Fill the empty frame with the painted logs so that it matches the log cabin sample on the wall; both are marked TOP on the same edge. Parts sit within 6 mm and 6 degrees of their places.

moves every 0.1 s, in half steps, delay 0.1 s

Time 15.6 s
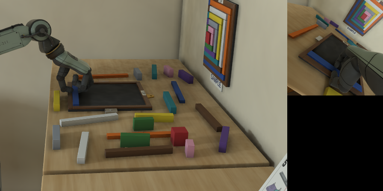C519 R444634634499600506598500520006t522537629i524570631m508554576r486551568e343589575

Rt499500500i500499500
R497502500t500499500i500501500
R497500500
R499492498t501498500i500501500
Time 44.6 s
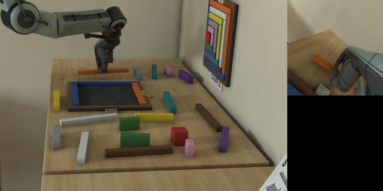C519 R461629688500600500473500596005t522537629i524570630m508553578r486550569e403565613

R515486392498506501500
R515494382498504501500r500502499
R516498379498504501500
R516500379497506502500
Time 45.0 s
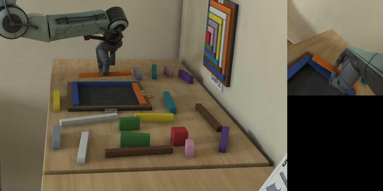C519 R464626664500600501477498597006t522537629i524570630m508554576r486551568e397567605

R516502379497506502500
R517502378497504502500
R517502378497504502500
R517502381497504502500
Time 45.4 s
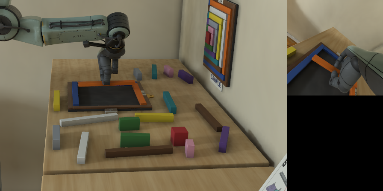C519 R467626641499600502480498598006t522537629i524570630m508554575r486552567e394568600

R515504392496504501500
R513504406496504501500
R510504429
R507504452
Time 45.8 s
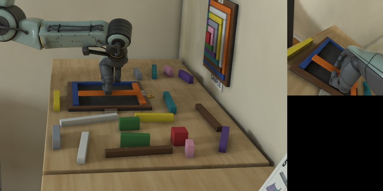C519 R471626615498600501484498599006t522537629i524570630m508554575r486552567e397567597

R504504475
R501502492498502501500
hold
hold
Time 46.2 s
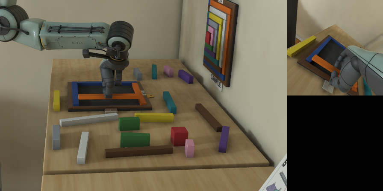C519 R472627611498600501485499599006t522537629i524570630m508554575r486552567e398567596

R500508500498500501500
R503518500
R503518500501502502500
R502512499
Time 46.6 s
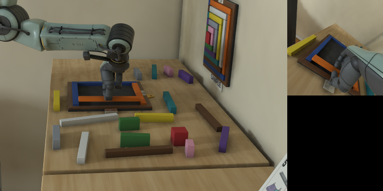C519 R472630611497600500485500599006t522537629i524570630m508554575r486552567e399567596

R502506499
R504502499499500498500
R504504499499500496500
R500508497
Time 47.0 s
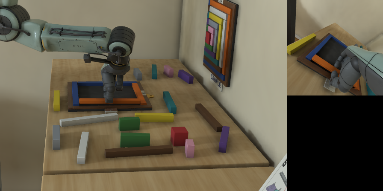C519 R473631611497600500486499599006t522537629i524570630m508554575r486552567e400567596

R499512496500500497500
R499514496
hold
hold
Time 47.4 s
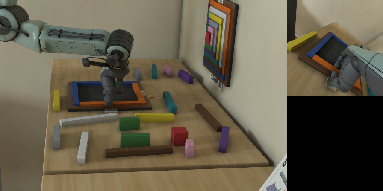C519 R473634610499600501486499599006t522537629i524570631m508554575r486552567e399567596

hold
R499504498t501504499i501497499
Rt500501500i500499500
Rt500499500i500501500
R500500500t500498500
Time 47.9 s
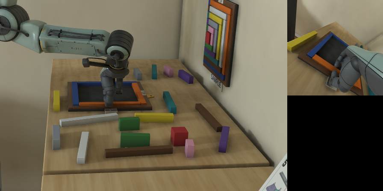C519 R473634610499600500486500599006t522537629i524571631m508554575r486552567e399567596

R500492500t500498500i500501500
R502480499t500498500i500502500
R518474497500508500500t500495500i499507500m500499505r500498504
R538476494500520500500t500493500i499510499m500498508r500499506
R559484489500532500500t500495500m500499510r500499506
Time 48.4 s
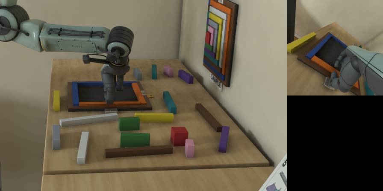C519 R473631610499600500487500599009t522535629i524573631m508554576r486552568e399567596

R577490486500540500500t500499500i499504500m500500507r500499506
R590492484500548500500m500501506r500498505
R596496482499552498500r500498505
R599498482500552497500
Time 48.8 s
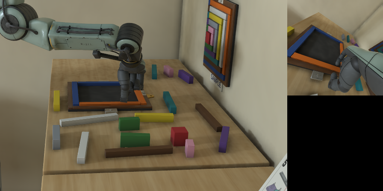C519 R490628607498600501518500598018t522531629i523582630m508552587r487549576e407565594

R597498484500552497500m500500501
R599500482498552497500
R599500482498552497500
R599500482498554497500
